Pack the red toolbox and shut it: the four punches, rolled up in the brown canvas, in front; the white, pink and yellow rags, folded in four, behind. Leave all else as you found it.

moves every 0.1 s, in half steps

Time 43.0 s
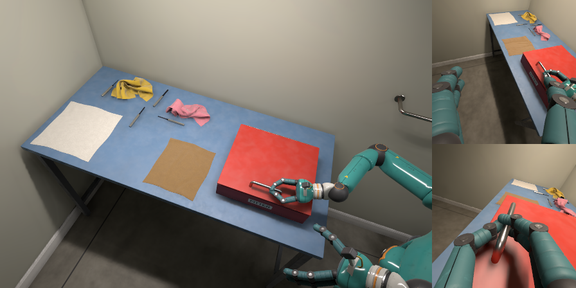C553 R569728374404525515508476597000t500492644i512499642m488504645e683718412 L564668299437557552563500578126t500575645i512426647m488426647e578665205

R509442516485502508500
R510438519482502508500
R511436522481502510500
R512438524481500510500e520500506
R514438525480500508500e520500506
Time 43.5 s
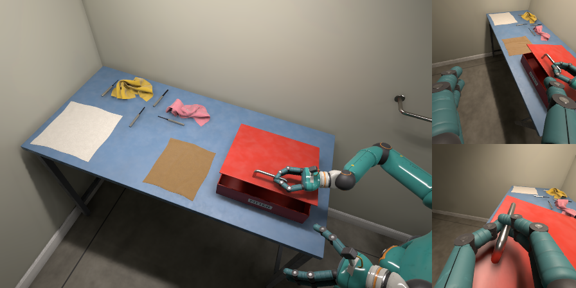C553 R570713378403520511510494599000t500492644i512499642m488504645e687717413 L564668299437557552563500578126t500575645i512426647m488426647e578665205

R514440528480502508500e519488510
R514442530480502508500e519490510
R515442531481500510500e518504505
R516442534481500510500e520502506
R517446536480502508500
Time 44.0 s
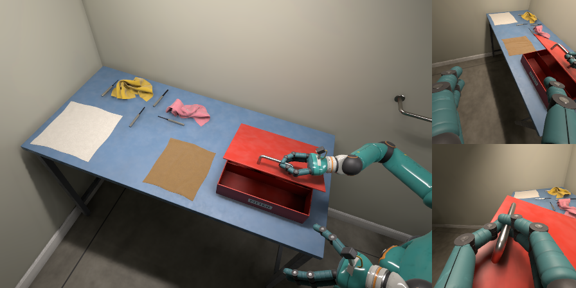C553 R573698385401515508510513599000t500493644i512499642m488504645e690716415 L564668299437557552563500578126t500575645i512426647m488426647e578665205

R519446537480502508500
R518448539482500508500
R520450540481500510500
R520450543479502509500e517506502
R520454543480502508500e515506501
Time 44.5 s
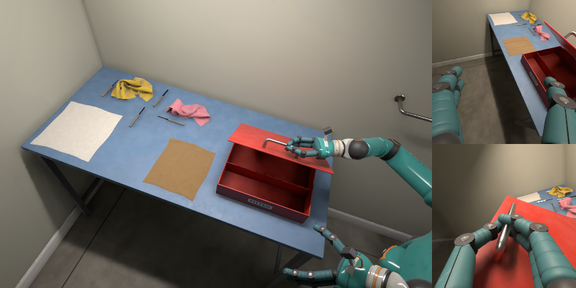C553 R576685395401509506509532594000t500493644i512499643m488504645e695714417 L564668299437557552563500578126t500575645i512426647m488426647e578665205

R521456545480502508500
R522458548480500508500
R521462545482500508500
R520466543483502507500
R519472537486502506500
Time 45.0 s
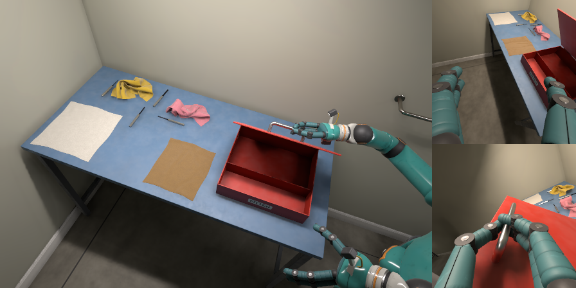C553 R580675406400503506507548588000t500493644i512499643m488504645e699713418 L564668299437557552563500578126t500575645i512426647m488426647e579665204

R516478529488500505500
R513486518494500503500
hold
hold
R510492515496502503500
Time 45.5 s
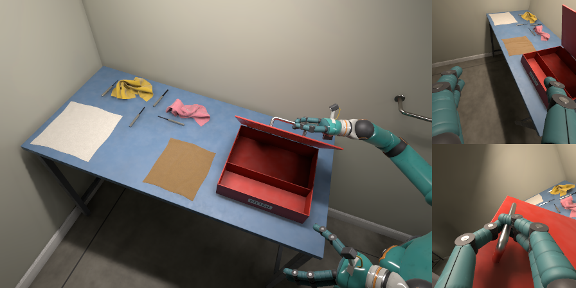C553 R581673409400502505505552585000t500494644i512500643m488504645e701712418 L564668299437557552563500578126t500575645i512426647m488426647e579665204

R514484528494502503500
R520478543493500505500e526484507
R521476550490500506500e526482507
R524476553490502506500e527486505
R524478553490502506500e525488504
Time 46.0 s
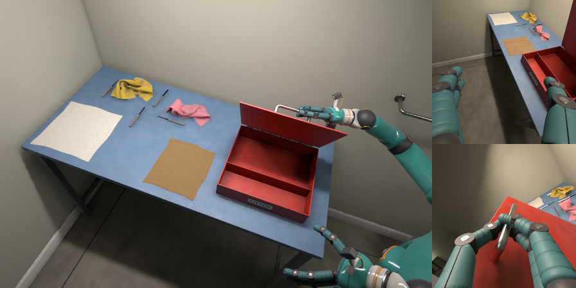C553 R585666420400497506503559581000t500494644i512500643m488503645e706709420 L564668299437557552563500578126t500575645i512426647m488426647e579665204

R524480556490502506500e525490504 L502500501
R524482556492502507500i500492497m500488494e523492503
R524484556492504507500e521494502
R524486556489504508500e520496501
R524490558489504508500e518498500
